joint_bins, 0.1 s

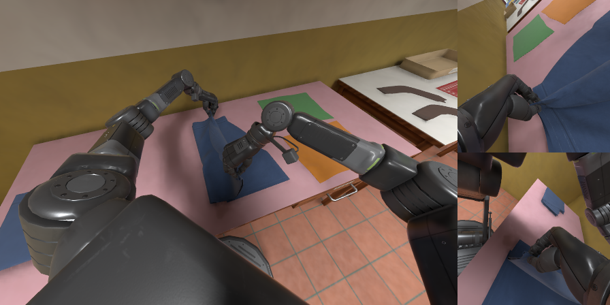R joints 80 1 -83 89 108 -74 -54, 286 152 980, 0 -1 -100, -75 66 -1, 0, tips 14 38 124, 21 51 126, 6 51 127, -13 47 122, -28 49 109. L joints 57 52 -44 51 90 -64 -50, 575 468 893, 0 0 -100, -83 56 0, 1, tips 16 -35 125, 22 -51 126, 4 -51 125, -13 -47 122, -28 -49 110. Torso joints 326. Base. Head 32 52. Camera 66 43 1410, 51 32 -79, 52 -85 -1

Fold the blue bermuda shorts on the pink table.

128 129 128 128 128 127 126 0 128 128 128 128 128 128 128 128 128 128 128 128 128 128 128 128 128 128 128 128 128 128 0 128 128 128 128 128 128 128 128 128 128 128 128 128 128 128 128 128 128 128 128 128
